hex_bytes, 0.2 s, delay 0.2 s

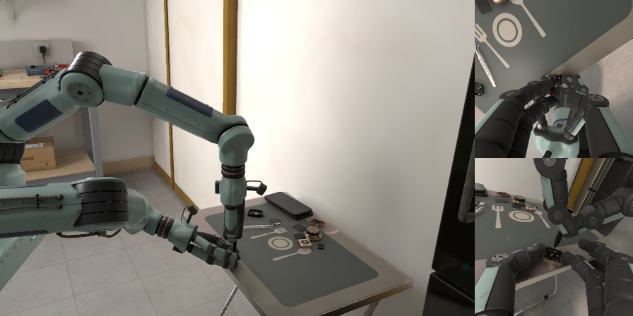R -7 644 1007, 93 34 -12, -4 -25 -97, 45, tips 0 -27 177, 15 54 178, -15 27 182. L -3 581 1004, 0 100 6, -10 6 -99, 0, tips 0 10 176, 15 -10 178, -15 2 174. Camera 668, 1 34 94, 100 -2 0

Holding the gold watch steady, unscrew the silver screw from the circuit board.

800800800800800800CC68008008008008008008008008008088247FD8167B5305FFF800800800800800800800800800
